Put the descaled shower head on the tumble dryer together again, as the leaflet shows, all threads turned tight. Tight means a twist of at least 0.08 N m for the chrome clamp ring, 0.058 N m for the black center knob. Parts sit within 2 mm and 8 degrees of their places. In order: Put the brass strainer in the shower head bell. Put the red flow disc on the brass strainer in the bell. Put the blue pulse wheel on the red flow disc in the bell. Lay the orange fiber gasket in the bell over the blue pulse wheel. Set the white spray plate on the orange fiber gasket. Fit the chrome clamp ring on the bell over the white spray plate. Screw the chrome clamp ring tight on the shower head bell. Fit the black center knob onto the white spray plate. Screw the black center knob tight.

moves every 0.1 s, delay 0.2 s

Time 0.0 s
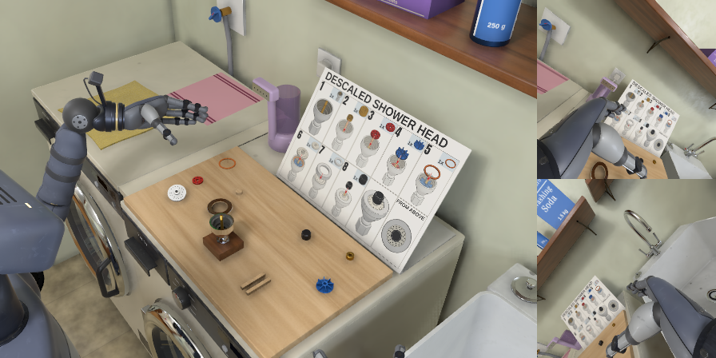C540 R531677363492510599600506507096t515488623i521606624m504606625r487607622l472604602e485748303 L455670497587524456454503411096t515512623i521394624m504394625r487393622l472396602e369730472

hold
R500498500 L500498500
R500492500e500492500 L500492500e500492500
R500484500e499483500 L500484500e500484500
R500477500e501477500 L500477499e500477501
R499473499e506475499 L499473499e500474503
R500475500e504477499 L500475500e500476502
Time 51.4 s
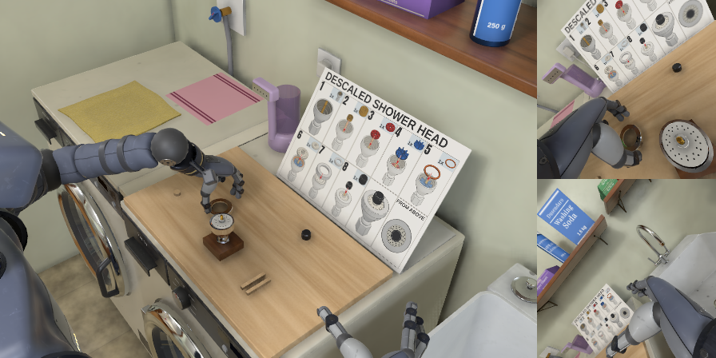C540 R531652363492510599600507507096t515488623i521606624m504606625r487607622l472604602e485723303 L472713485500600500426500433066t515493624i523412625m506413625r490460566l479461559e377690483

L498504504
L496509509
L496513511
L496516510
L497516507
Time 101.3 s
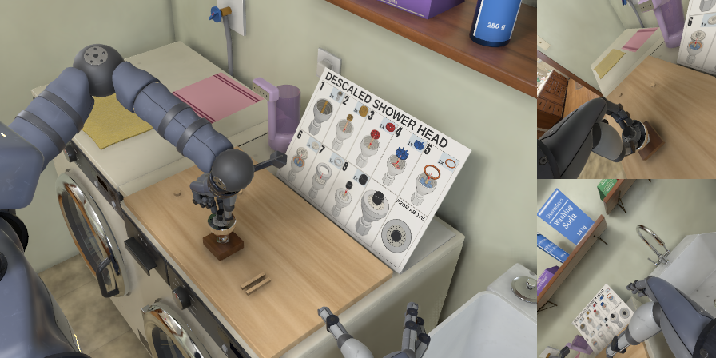C540 R532652363492510599600507507096t515488623i521606624m504606625r487607622l472604602e485723303 L474700462500600500548500412027t514474625i524432625m507433625r490460566l478461559e421626477

Lt501494500i500505500m500505500
hold
Lt500494500i500505500m500505500
Lt500494500i500505500m500505500
Lt500499500i500505500m500501500
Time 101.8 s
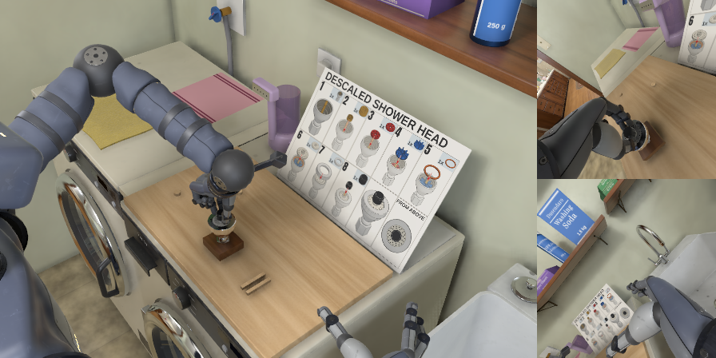C540 R532653363492510599600507507096t515488623i521606624m504606625r487607622l472604602e485723303 L474701462500600500547500412018t515470625i524436625m507437625r490460566l478461559e421626477

Li500506500
Lt500491497i499503499m499504498
Lt501483495i499505498m499508497r500500497l501499498
Ll501499497
Li499506497
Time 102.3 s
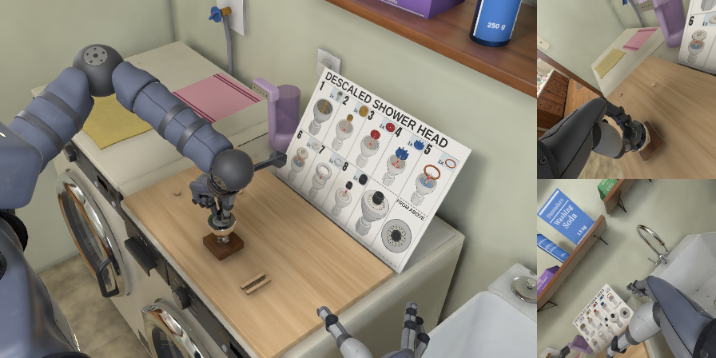C540 R531652363492510599600507507096t515488623i521606624m504606625r487607622l472604602e485723303 L474701462500600500547500412014t515468625i524439626m506438625r490460565l478461559e421626477

L500500500500504500500r500500497l501499497
L500500500500512500500i498507497
L500499500500524499500t502485495r500500497l500500498
L499500501500539499500r500499497l500500498e476493511
L499500501500548500500t502484495l500500498
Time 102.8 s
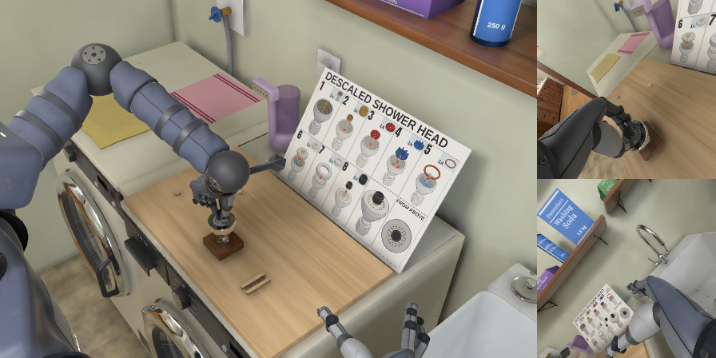C540 R532653363492510599600507507096t515488623i521606624m504606625r487607622l472604602e485723303 L474701462500600500530500405013t515467625i524439625m506439625r490459561l479460555e418625478

L499499500500551500500t502483495i499508498m500508497r500499497l500499498
L500500500500552500500t501482493i499509497m500509496l500499498e454502517
L500500501500552500500t501481493r500499498
L499499500500551500500i498509497e449509514
L499499501500551499500r500499499l500499499
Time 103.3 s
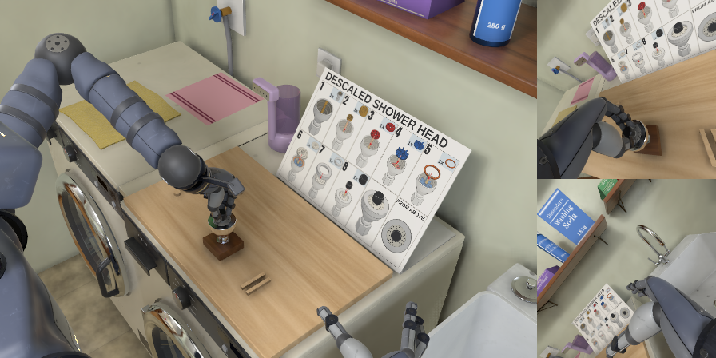C540 R531653363492510599600506507096t515488623i521606624m504606625r487607622l472604602e485723303 L474701462499600500449500414013t515467624i524439625m506439625r490458557l478459552e402624485

L500499501499548499500
L500499501499542499500e469507503
L500500501500538500500
L501499501500536500500
L501499501499534500500e493512503
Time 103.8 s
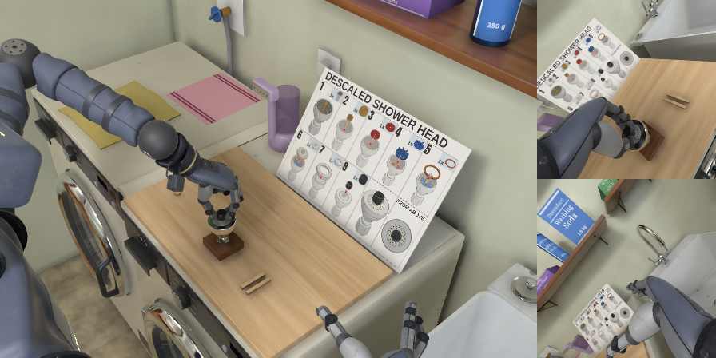C540 R531652363492510599600507507096t515488623i521606624m504606625r487607622l472604602e485723303 L473701462499600501400499490013t515467624i524439625m506439625r490457556l478458551e378630489

L501499501499533499500e498524505
L501499501500535499500e502531506
L500499501501538500500e507535506
L500500500500540500500e516533504
L500500500500545500500
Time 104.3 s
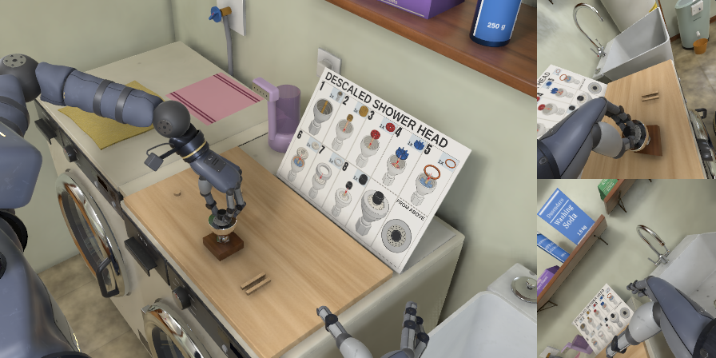C540 R531652363492510599600506507096t515488623i521606624m504606625r487607622l472604602e485723303 L473701462499600500415499553013t515467624i524439625m506439625r490457556l478458551e377642492

L501500500500550500500
L501500500500552500500
L501500499500552500500
L501500499501552500500e547500489
L500500499501552500500e547492486
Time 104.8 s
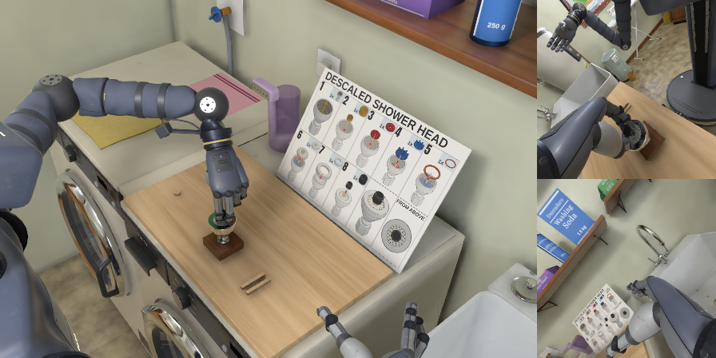C540 R532652363492510599600507507096t515488623i521606624m504606625r487607622l472604602e485723303 L474701462500600499488501599013t515467624i524439625m506439625r490457556l478458551e396651491

L500500500501552500500
L501500500501552500500e538492483
L501500499501552500500e534483482
L500500500502549500500e530470481
L500499500502531500500
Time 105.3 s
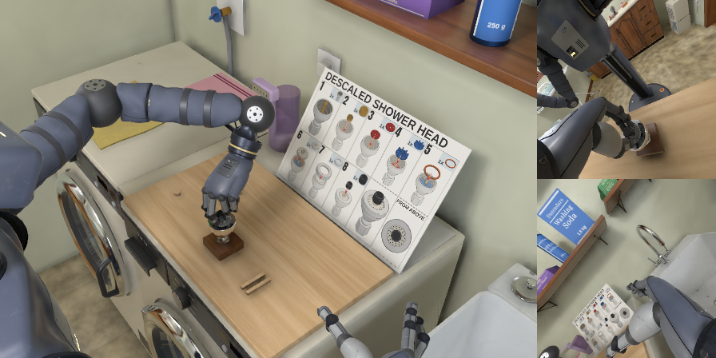C540 R532652363492510599600507507096t515488623i521606624m504606625r487607622l472604602e485723303 L474701462500600498568501574013t515467624i524439625m506439625r490457556l478458551e415649485

hold
hold
L500500502501500500500
hold
hold
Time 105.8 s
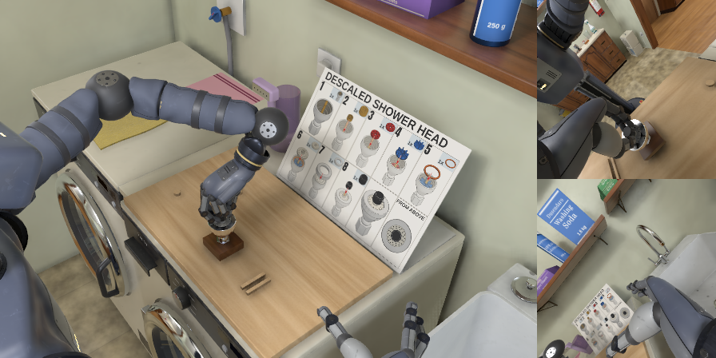C540 R531652363492510599600507507096t515488623i521606624m504606625r487607622l472604602e485723303 L474701462500600499590500544013t515467624i524439625m506439625r490457556l478458551e422641480

L500499499500502500500t501488497i499506498m500506498
L500500500500503500500t500497499i500501499m500502499
L500500500500500500500t500501500i500499500m500499500
L500500500500494500500t500502500i500497500m500498500
L500500500500484500500t500503500i500496500m500496500e492498504
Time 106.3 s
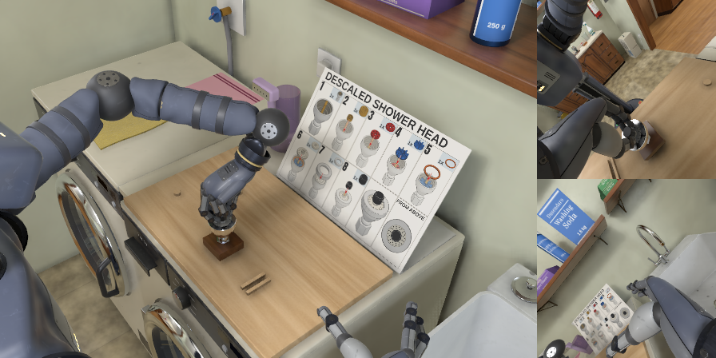C540 R531652363492510599600506507096t515488623i521606624m504606625r487607622l472604602e485723303 L474701462500600500590500543015t514468625i524438625m506438625r490457556l478458551e423641480

L499500501500473500500t500505500i500495500m500495500r500500501l500500501
L499500501501460500500i500496500m500496500r500501502l501502503
L499500501500450500500m500498500r500502506l501503504e468500516
L499499501500446499500r500501504l500501503
L499499501500446499500t501500500l500500502
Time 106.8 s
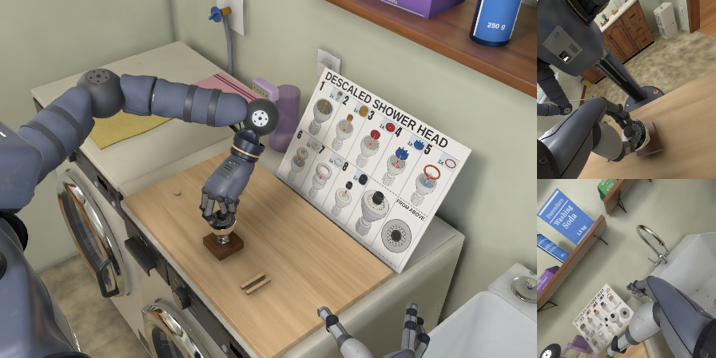C540 R532653363492510599600507507096t515488623i521606624m504606625r487607622l472604602e485723303 L474701462500600501560500580026t514473625i524433625m506432626r490458558l478459553e417642483

L499499500499446499500r500500502l500500502e453496514
L500499500499445499500
L499499500500445500500r500500502
L499500499500446500500r500500502l501500502e457489503
L499499499500453499500r500500502
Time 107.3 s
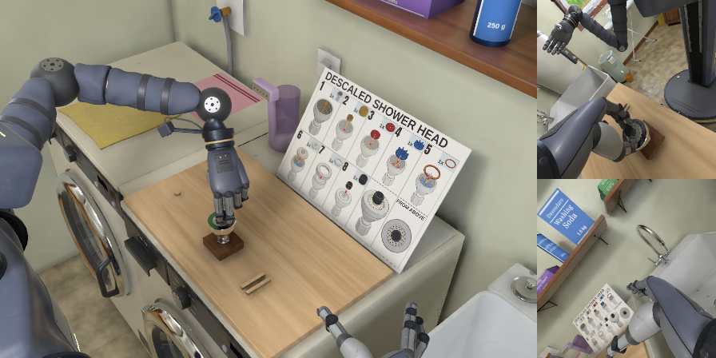C540 R531652363492510599600507507096t515488623i521606624m504606625r487607622l472604602e485723303 L474701462499600501454499589026t515474625i524432625m506432625r490459563l478460557e389640491

L500499499500459499500r500500502
L500500499500462499500l500500502
L500500499500465500500r500501501e492478495
L499499499499468500500r500501501e496485496
L499499499499469500500e497500500
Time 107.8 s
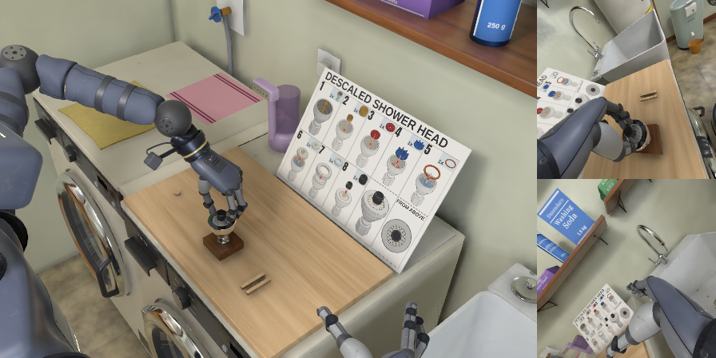C540 R531652363492510599600506507096t515488623i521606624m504606625r487607622l472604602e485723303 L473701462500600501407499538026t515474625i524432625m506432625r490459565l479460559e378633490

L500501500500467500500e501513503
L501501500500463500500e509518504
L501500501500460500500e516520504
L501499500500455500500
L501500499500449500500
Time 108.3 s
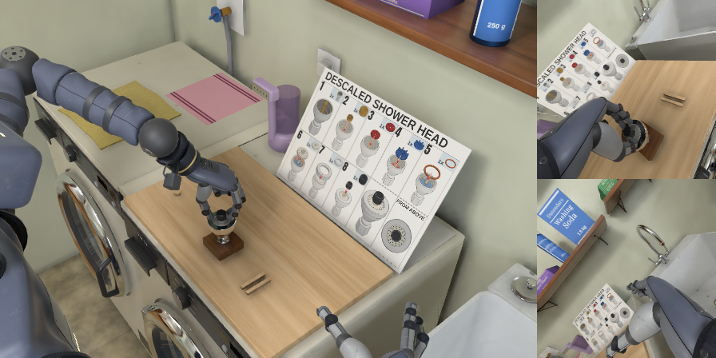C540 R531652363492510599600507507096t515488623i521606624m504606625r487607622l472604602e485723303 L473701462499600500403499476026t515474625i524432625m506432625r490460566l478460560e378634490

L501500499501446500500
L501500500501445501500e556489487
L501500500500445501500e556489482
L500499500500445501500e550492481
L500500499500445501500e546484476
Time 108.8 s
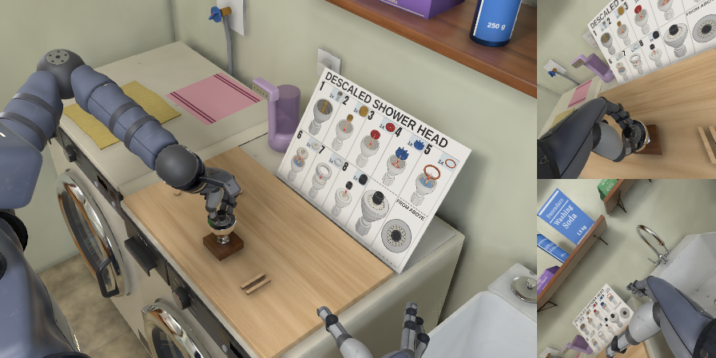C540 R532653363492510599600507507096t515488623i521606624m504606625r487607622l472604602e485723303 L474701462501600499473500404026t515474625i524432625m506432625r490460566l478460560e405633487

L500501499500446501500e539478474
L500499500500463501500e524483481
L500499500500485501500
hold
L499500501500500500500
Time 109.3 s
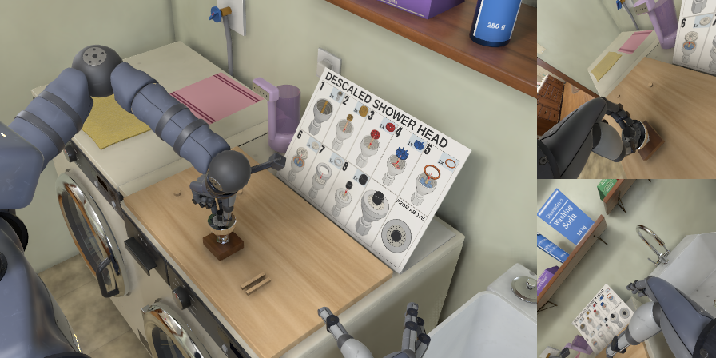C540 R532653363492510599600507507096t515488623i521606624m504606625r487607622l472604602e485723303 L474701462500600500545500411026t515474625i524432625m506432625r490460566l478460560e421626477

Lt500497500i500502500m500503500
Lt500494500i500504500m500505500
Li500504500m500505500
Lt500495500i500504500m500506500
Lt500500499i500504500m500506500
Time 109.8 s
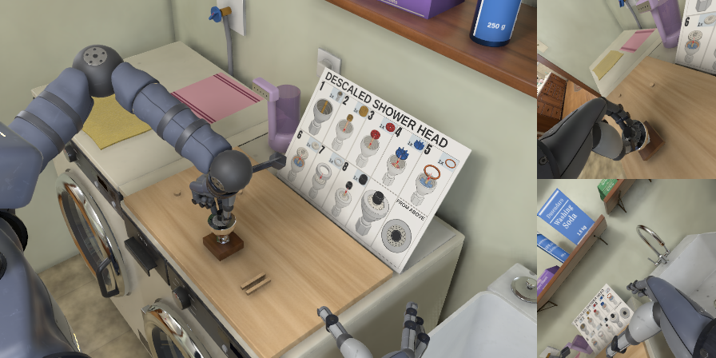C540 R532653363492510599600507507096t515488623i521606624m504606625r487607622l472604602e485723303 L474701462500600500545500411020t515470625i524435625m506436626r490460566l478460560e421626477

Li500504500m500500499
Lt500500499i500505500
Li500501500m500502499
Lt500493499i499502499m500506499r500500499l500500499
Lt501488497i499504498m500508498r500500497l501500497
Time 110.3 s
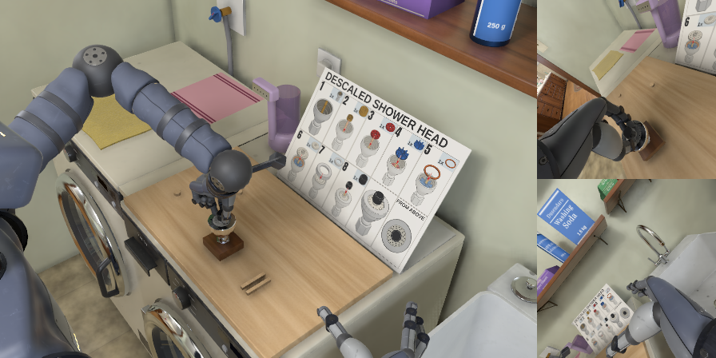C540 R532652363492510599600507507096t515488623i521606624m504606625r487607622l472604602e485723303 L474701462500600500545500411017t515471624i524440626m506438625r490460566l478460560e421626477

Lt501487497i499505498
L500500500500506500500t501487496m499507497r500500497
L500499500500515500500r500500497l501500498
L500499500500529500500l500500498
L499500500500542499500i499505498r500500497l500500498e474494511
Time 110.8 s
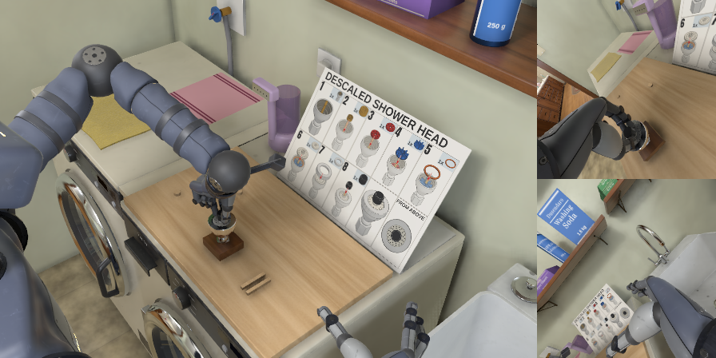C540 R532653363492510599600507507096t515488623i521606624m504606625r487607622l472604602e485723303 L474701462500600500535500406013t516468624i524440625m506440625r490460562l479460557e419626478

L499500500500549499500i498506498m500508497r500500497l500500498
L499499500500551500500t500486496i498507498l500499498e457498517
L499499500500551500500t500484495m500509496r500499498l500499498
L500499500500551500500t500483494i499508497r500499498l500499498e449508516
L500499500500551500500l500499498
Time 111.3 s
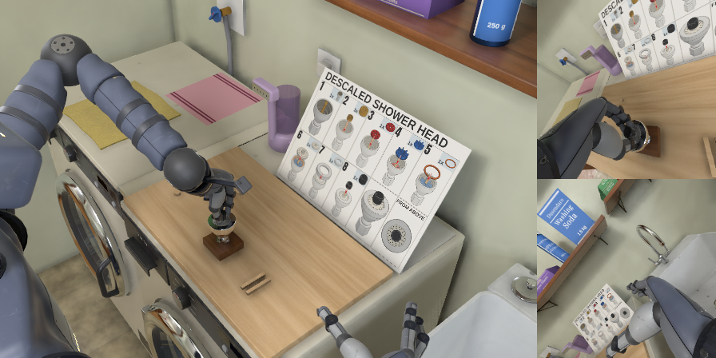C540 R531652363492510599600506507096t515488623i521606624m504606625r487607622l472604602e485723303 L474701462500600500459500409013t516468624i523440625m506440625r490460559l479460553e405625484

L499499501500551500500t499483494r499499499e452511509
L499499501500546499500
L500499501499540499500
L500500500499537500500t499484495r500498499e484503501
L501499500500535500500
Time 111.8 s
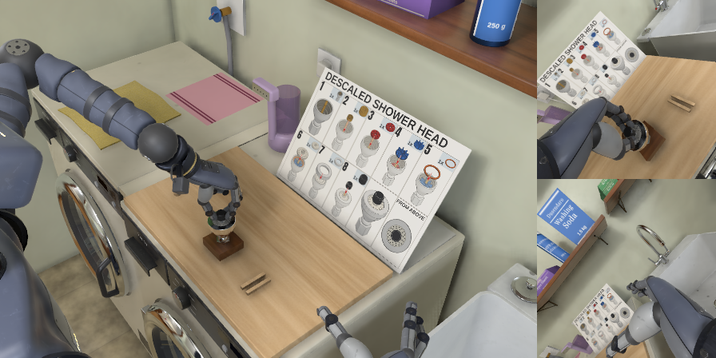C540 R531652363492510599600506507096t515488623i521606624m504606625r487607622l472604602e485723303 L473701462500600500402500482013t516468624i524440625m506440625r490459557l478459551e378631490

L501499501500533499500e496515503
L501499501500533499500e497528506
L500499501500536500500e505534506
L500500501500540500500e512532505
L500500500500544500500
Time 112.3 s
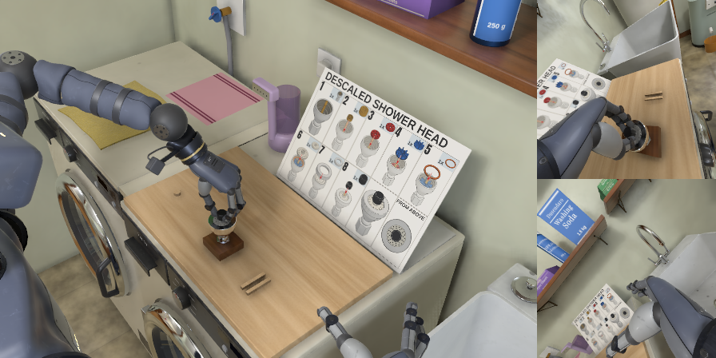C540 R531652363492510599600506507096t515488623i521606624m504606625r487607622l472604602e485723303 L474701462500600500410500545013t516468624i524440625m506440625r490457556l478459551e377640491

L500500500500548500500
L500500499500550500500
L500500499500551500500e544504494
L500500500501552500500
L501499500501552500500
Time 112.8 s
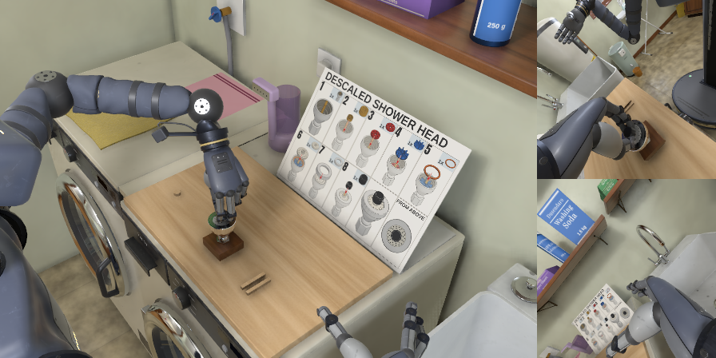C540 R531652363492510599600507507096t515488623i521606624m504606625r487607622l472604602e484722303 L474701462500600500468500595013t516468624i524440625m506440625r490457556l478459551e389648492

L501500499500552500500e545495485
L500500500501551500500
L500500500502551500500e536492483
L500500499501552500500t498483494i499506498m500510495e532483482
L500499500501542500500e524475484
